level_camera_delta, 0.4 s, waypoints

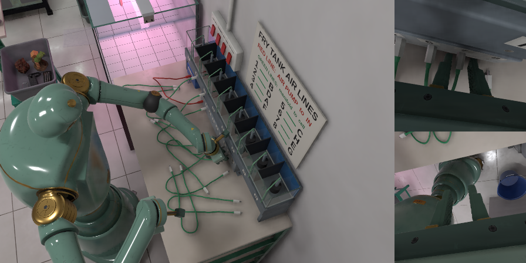R -131 1096 340, -9 96 25, 31 27 -91, 26. L 140 1303 684, 48 85 19, 37 0 -93, 26. Base. Camera 1351, 1 85 53, 100 -2 0

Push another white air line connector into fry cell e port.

R500500500 L452393447499544501500 B500500500
